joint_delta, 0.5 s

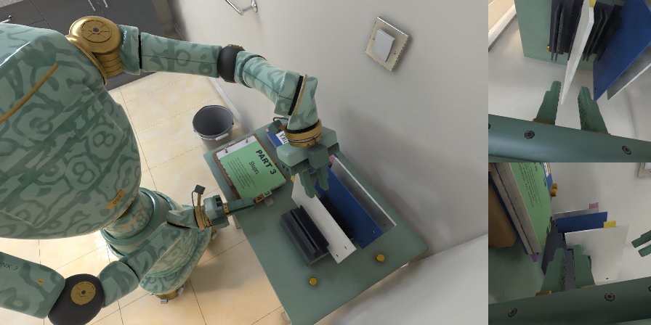R joints 62 -4 -121 72 -36 -70 -126, 460 182 66, 72 69 3, -9 5 99, 12. L joints 69 39 -47 90 95 -99 35, 618 220 247, 43 -27 -86, 54 84 1, 26. Torso joints 343. Base. Camera 637 -45 750, -32 42 -85, 87 49 -8

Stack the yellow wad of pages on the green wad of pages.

R540543529625554478425500 L432491509491430562460500 B500500500
